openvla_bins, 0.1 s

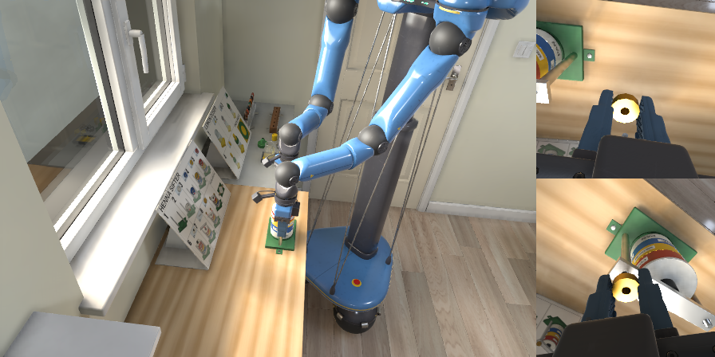R 66 27 1419, -4 79 61, 62 50 -61, 26. L 47 165 1238, -4 80 60, -19 59 -79, 27. Base. Camera 1076, 4 -79 -61

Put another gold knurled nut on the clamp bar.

128 130 130 128 128 128 0 128 128 128 128 128 128 0 128 128 128
